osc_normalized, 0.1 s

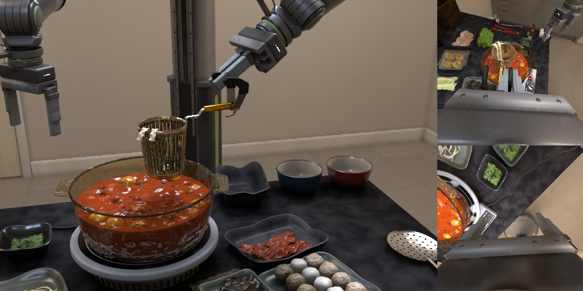R 602 113 227, 0 0 -100, 0 -100 0, 110. L 462 461 327, 70 -44 -57, -53 -85 0, 8. Camera 1238 960 546, -79 -51 -35, -54 84 -1

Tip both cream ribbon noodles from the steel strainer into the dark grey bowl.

[0.000, 0.000, 0.000, 0.000, 0.000, 0.000, -1.00, 0.000, 0.000, 0.000, 0.000, 0.000, 0.000, 1.00]
